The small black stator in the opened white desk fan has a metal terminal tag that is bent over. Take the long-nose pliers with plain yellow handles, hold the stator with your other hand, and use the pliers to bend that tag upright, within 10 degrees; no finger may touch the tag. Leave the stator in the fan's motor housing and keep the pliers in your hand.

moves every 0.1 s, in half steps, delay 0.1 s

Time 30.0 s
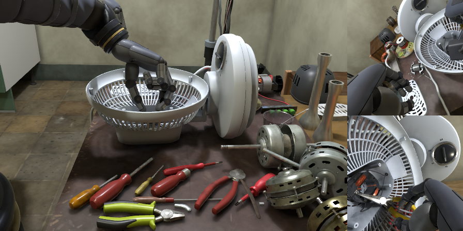C527 R493574402514586451596499527020t515529625i524564625m506564626r490541566l479539560e433511346 L462557465500600500400500499012t515467624i524439626m507440625r490460566l478461560e401548525

R501514493495502498500
R503514492
R501512493
R501510493
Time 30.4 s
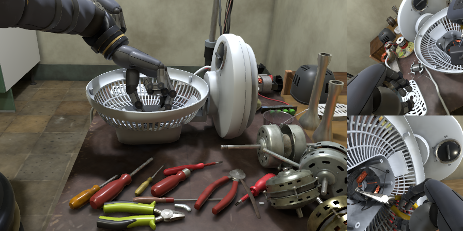C527 R494576401515585449597499526020t515529625i524564625m506564626r490541566l479539560e433512347 L462557465500600500400500499012t515467624i524439626m507440625r490460566l478461560e401548525

R500508496
R501504497
hold
Rt500505500i500496500m500495500
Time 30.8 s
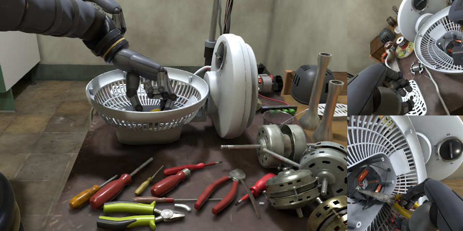C527 R494577400515585449597499526020t515529625i524564625m506564626r490541566l479539560e433513346 L462557465500600500400500499012t515467624i524439626m507440625r490460566l478461560e401548525

Rt500506500i500495500m500494500
Rt500506500i500495500
Rt500505500i500494500m500494500
Rt500500499i500494500m500494500
